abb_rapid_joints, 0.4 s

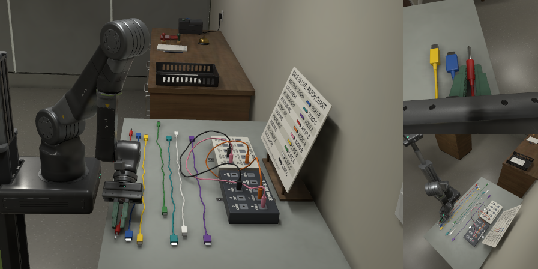R joints 41 48 136 -127 54 4, 269 -317 881, -8 -78 -62, -100 10 0, 12. Torso joints 475. Base. Camera 369 -1478 1664, 9 91 -39, 100 -8 6
MoveAbsJ [40.5,48.4,135.8,-127.3,54.4,4.1], vmax, fine, tool0;
g_MoveTo 12.1;
Set_torso [475.3];
Set_base [0.0,0.0,0.0];

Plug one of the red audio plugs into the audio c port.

MoveAbsJ [35.4,36.5,132.1,-108.4,40.1,-16.1], vmax, fine, tool0;
g_MoveTo 0.0;
Set_base [-0.1,0.0,0.0];
